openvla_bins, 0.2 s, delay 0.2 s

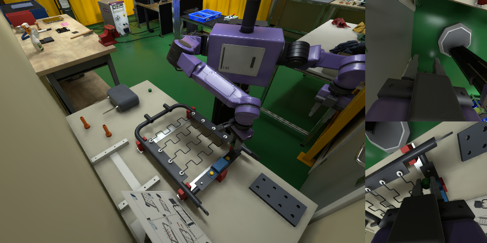R 227 97 740, 1 68 73, 44 65 -62, 23. L 555 -23 695, 2 69 73, -67 -53 52, 40. Base. Camera 750, -2 -69 -73

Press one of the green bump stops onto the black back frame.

128 128 128 128 128 128 1 128 128 128 128 128 128 108 128 128 128
